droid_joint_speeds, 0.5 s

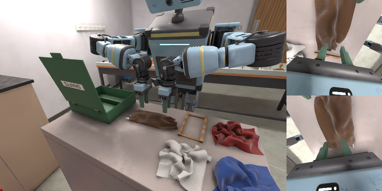R joints 120 25 -107 114 88 -75 -2, 415 -72 78, 1 0 -100, 100 0 1, 40. L joints 117 23 -103 112 86 -78 -1, 414 52 78, 0 0 -100, -100 1 0, 40. Torso joints 417. Base. Camera 946 226 420, -78 -44 -44, -47 88 -5

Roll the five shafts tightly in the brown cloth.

[0.00, 0.05, -0.01, 0.07, -0.02, 0.00, 0.02, 0.64, 0.00, -0.02, 0.01, 0.02, 0.00, -0.01, 0.05, 0.64, 0.000, 0.000, 0.000, 0.000]
